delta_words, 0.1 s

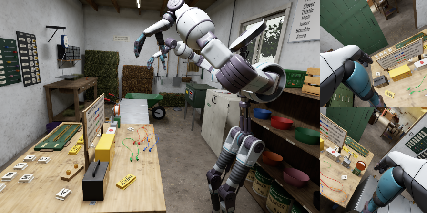R -22 93 1628, 0 100 1, -99 0 -14, 119, tips 21 -14 152, 30 130 154, 6 130 155. L -47 -13 950, 0 100 0, 97 0 23, 119, tips 21 14 152, 30 -130 154, 6 -130 154. Base. Camera 643, 2 26 96, 100 -6 0

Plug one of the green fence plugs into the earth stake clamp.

R right 1 down 17 away 3 cw 1t500500500 L down 1 tipaway 0
